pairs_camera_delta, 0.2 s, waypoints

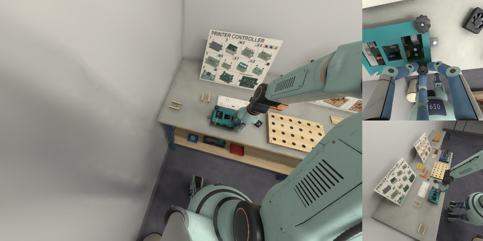R 312 22 658, -1 45 89, 58 73 -36, 20, tips 0 -19 146, 17 9 146, -14 9 146. Base. Camera 669, 0 -45 -89

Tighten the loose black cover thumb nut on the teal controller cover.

position x=+0 y=+0 z=+0 rotation rx=-0.3 ry=+13.0 rz=+25.6 grip=-14 thumb thumb_x=+0 thumb_y=+8 thumb_z=-3 index index_x=-9 index_y=-5 index_z=-4 middle middle_x=+7 middle_y=-6 middle_z=-4 | base forward=+0 left=+0 turn_left=+0.0
